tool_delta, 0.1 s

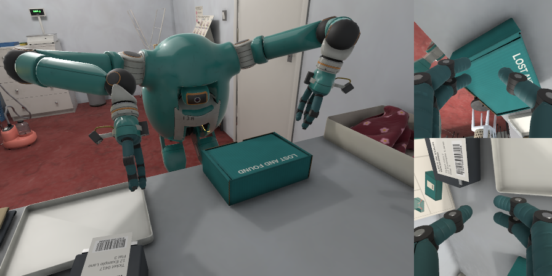R -170 325 437, 18 77 -62, -16 64 75, 26, tips 0 -22 145, 12 21 146, -12 21 146. L 271 294 667, -25 97 6, -19 1 -98, 33, tips 0 28 145, 12 -23 146, -12 -22 147. Base. Camera 1238, -2 46 89, 100 4 0

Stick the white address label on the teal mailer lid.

R539484519507509503501t500500500i500500500m500500500 L500500500500500500491t500493499i500504499m500505499 B500500500
